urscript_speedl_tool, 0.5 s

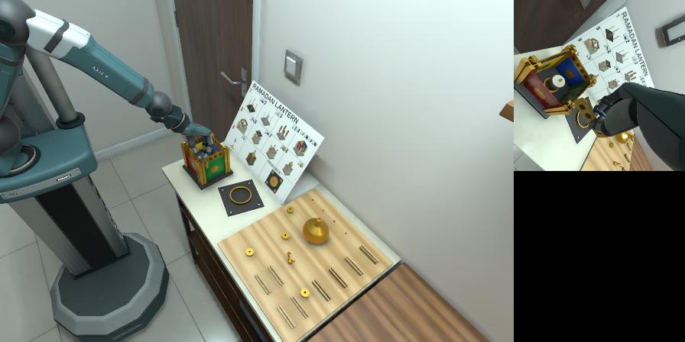R -164 743 756, 10 94 -31, 79 12 60, 0, tips 15 39 124, 24 54 125, 6 52 125. Base. Camera 943, 2 73 68, 100 -3 0

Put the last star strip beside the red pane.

speedl(in_tool([0.000, 0.000, 0.000, 0.00, 0.00, 0.00]), a=5)
rq_move(255)
set_thumb([0.000, 0.000, 0.000])
set_index([0.000, 0.000, 0.000])
set_middle([0.000, 0.000, 0.000])
set_base([-0.047, 0.000, -0.010])
